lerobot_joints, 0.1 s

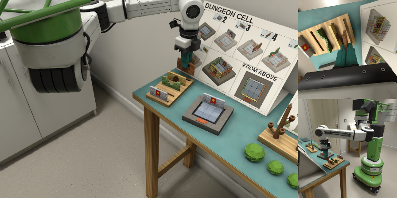R joints -50 83 83 90 -83 -96 48, 832 32 96, 0 0 -100, 100 5 0, 5. Torso joints 348. Camera 140 -515 675, 51 56 -66, 74 -68 -1
{"j1.pos": -50.3, "j2.pos": 82.9, "j3.pos": 83.4, "j4.pos": 90.1, "j5.pos": -82.8, "j6.pos": -96.3, "j7.pos": 48.2, "grip.pos": 6, "t1.pos": 348.0}

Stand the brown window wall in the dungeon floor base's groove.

{"j1.pos": -45.7, "j2.pos": 84.1, "j3.pos": 82.3, "j4.pos": 93.2, "j5.pos": -84.6, "j6.pos": -98.3, "j7.pos": 57.4, "grip.pos": 0, "t1.pos": 347.8}
